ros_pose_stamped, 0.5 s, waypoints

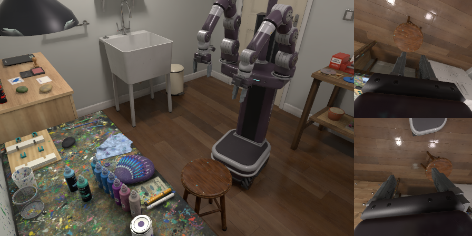R 354 -213 220, 0 0 -100, 0 100 0, 94. L 476 104 199, 16 -2 -99, 11 99 -1, 36. Base. Camera 1554 566 829, -64 -53 -56, -63 78 0
right_pose: {position: {x: 0.3536, y: -0.2134, z: 0.2204}, orientation: {x: 0.000, y: -1.000, z: 0.000, w: 0.001}}
right_gripper: {position: 0.0940}
left_pose: {position: {x: 0.4765, y: 0.1042, z: 0.1993}, orientation: {x: 0.057, y: 0.995, z: -0.008, w: 0.079}}
left_gripper: {position: 0.0364}
base: {forward: 0.0000, left: 0.0000, turn_left: 0.000}

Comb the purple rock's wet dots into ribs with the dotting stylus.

right_pose: {position: {x: 0.3538, y: -0.2137, z: 0.2203}, orientation: {x: 0.000, y: -1.000, z: 0.000, w: 0.001}}
left_pose: {position: {x: 0.4541, y: 0.0501, z: 0.1830}, orientation: {x: 0.106, y: 0.983, z: -0.015, w: 0.151}}
left_gripper: {position: 0.0304}
